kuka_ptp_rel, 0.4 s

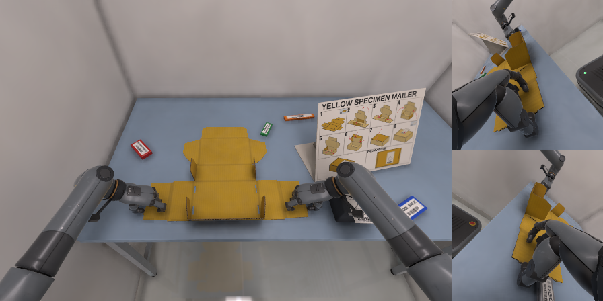R joints 5 39 -16 90 82 -73 -80, 458 -256 783, 1 11 -99, 9 99 11, 28, tips 16 15 108, 27 76 109, 6 44 75, -13 41 67. L joints 1 34 -10 93 75 -76 -79, 451 258 784, 3 -10 -99, -13 99 -11, 29, tips 17 -14 109, 27 -75 109, 6 -44 75, -13 -40 67. Torso joints 742. Base. Head 0 50. Camera 125 0 1493, 64 0 -77, 0 -100 0

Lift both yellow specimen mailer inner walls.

R: PTP_REL {A1 -0.82, A2 0.93, A3 0.70, A4 3.07, A5 0.07, A6 -0.59, A7 2.05}
R: GRIP(14.4)
R: SET_thumb({thumb_x 0.5, thumb_y 2.7, thumb_z -0.8})
L: PTP_REL {A1 -0.69, A2 0.74, A3 0.65, A4 2.81, A5 0.20, A6 -0.84, A7 1.87}
L: GRIP(14.6)
L: SET_thumb({thumb_x -0.3, thumb_y -3.3, thumb_z -1.2})
